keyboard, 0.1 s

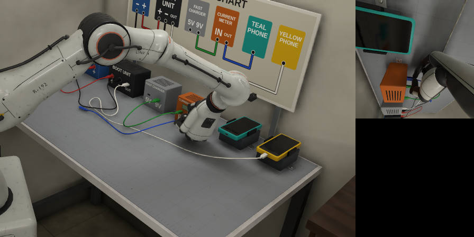R 117 620 1284, -42 27 87, -9 94 -34, 0, tips 23 56 154, 27 79 158, 9 64 89, -15 61 80, -32 59 73. Base. Camera 674, 6 44 90, 99 -14 0

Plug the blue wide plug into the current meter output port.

> thumb 0 -1 0 index 0 1 0
